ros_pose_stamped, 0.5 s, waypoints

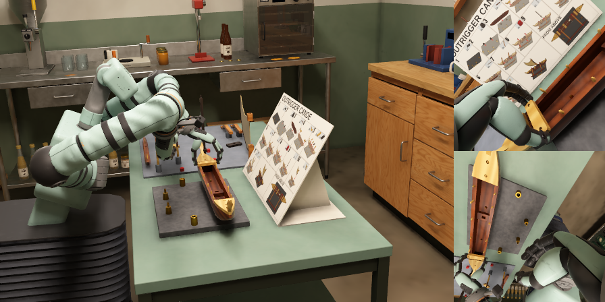R 403 -386 232, 31 93 -20, -43 -5 -90, 20, tips 13 23 105, 20 55 105, 5 56 105. L 517 -164 94, 0 3 -100, -100 1 0, 56, tips 13 -5 104, 20 -74 105, 6 -74 105. Base. Camera 321 -1630 626, 17 93 -32, 98 -19 -5
right_pose: {position: {x: 0.4034, y: -0.3856, z: 0.2323}, orientation: {x: -0.725, y: 0.273, z: 0.024, w: 0.632}}
right_gripper: {position: 0.0200}
right_thumb: {thumb_x: 0.0126, thumb_y: 0.0229, thumb_z: 0.1047}
right_index: {index_x: 0.0199, index_y: 0.0552, index_z: 0.1054}
right_middle: {middle_x: 0.0052, middle_y: 0.0558, middle_z: 0.1054}
left_pose: {position: {x: 0.5167, y: -0.1635, z: 0.0940}, orientation: {x: -0.703, y: 0.711, z: 0.010, w: 0.012}}
left_gripper: {position: 0.0563}
left_thumb: {thumb_x: 0.0133, thumb_y: -0.0053, thumb_z: 0.1043}
left_index: {index_x: 0.0196, index_y: -0.0744, index_z: 0.1052}
left_middle: {middle_x: 0.0057, middle_y: -0.0740, middle_z: 0.1052}
base: {forward: 0.0000, left: 0.0000, turn_left: 0.000}

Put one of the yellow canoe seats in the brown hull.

right_pose: {position: {x: 0.4035, y: -0.3855, z: 0.2323}, orientation: {x: -0.725, y: 0.273, z: 0.024, w: 0.631}}
right_gripper: {position: 0.0201}
right_thumb: {thumb_x: 0.0127, thumb_y: 0.0229, thumb_z: 0.1048}
right_middle: {middle_x: 0.0052, middle_y: 0.0560, middle_z: 0.1055}
left_pose: {position: {x: 0.5169, y: -0.1636, z: 0.0915}, orientation: {x: -0.703, y: 0.711, z: 0.010, w: 0.012}}
left_gripper: {position: 0.0635}
left_thumb: {thumb_x: 0.0130, thumb_y: -0.0012, thumb_z: 0.1042}
left_index: {index_x: 0.0197, index_y: -0.0781, index_z: 0.1052}
left_middle: {middle_x: 0.0057, middle_y: -0.0779, middle_z: 0.1052}
base: {forward: -0.0001, left: -0.0001, turn_left: 0.000}
